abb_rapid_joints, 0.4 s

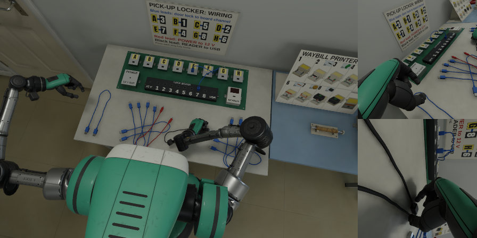R joints 110 26 -132 129 39 -101 88, 412 -173 12, 11 -69 -71, 99 16 0, 18, tips 14 23 124, 15 69 125, 6 43 74, -10 40 67, -21 39 59. L joints 68 102 -56 94 143 -70 -42, 422 429 218, -7 -39 -92, -82 55 -18, 11, tips 15 -28 124, 15 -66 125, 7 -43 74, -10 -40 66, -22 -39 59. Torso joints 208. Base. Camera 98 -89 1061, 31 6 -95, 17 -98 0
T_ROB_R: MoveAbsJ [110.4,26.0,-131.9,129.0,39.0,-100.8,87.8], vmax, fine, tool0;
T_ROB_R: g_MoveTo 18.0;
T_ROB_R: Set_thumb [14.2,23.1,124.1];
T_ROB_R: Set_index [15.0,68.9,125.2];
T_ROB_R: Set_middle [6.3,43.5,74.2];
T_ROB_R: Set_ring [-9.6,39.9,66.7];
T_ROB_R: Set_little [-21.4,38.8,59.2];
T_ROB_L: MoveAbsJ [67.9,102.0,-56.1,94.3,143.3,-69.6,-41.9], vmax, fine, tool0;
T_ROB_L: g_MoveTo 11.3;
T_ROB_L: Set_thumb [14.9,-28.1,124.3];
T_ROB_L: Set_index [15.4,-65.6,125.2];
T_ROB_L: Set_middle [6.6,-43.3,74.2];
T_ROB_L: Set_ring [-10.2,-40.2,65.8];
T_ROB_L: Set_little [-21.7,-39.2,59.5];
Set_torso [208.4];
Set_base [0.0,0.0,0.0];

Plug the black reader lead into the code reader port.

T_ROB_R: MoveAbsJ [110.0,26.0,-131.1,128.0,40.7,-102.2,88.3], vmax, fine, tool0;
T_ROB_R: g_MoveTo 18.4;
T_ROB_R: Set_thumb [16.6,23.7,124.2];
T_ROB_R: Set_index [15.1,70.8,125.9];
T_ROB_R: Set_middle [6.2,43.5,73.5];
T_ROB_R: Set_ring [-9.6,39.9,67.5];
T_ROB_R: Set_little [-21.2,38.8,59.2];
T_ROB_L: g_MoveTo 11.4;
T_ROB_L: Set_thumb [15.2,-28.1,124.1];
T_ROB_L: Set_index [15.2,-65.5,125.1];
T_ROB_L: Set_middle [6.5,-43.5,73.6];
T_ROB_L: Set_little [-21.2,-39.5,59.3];
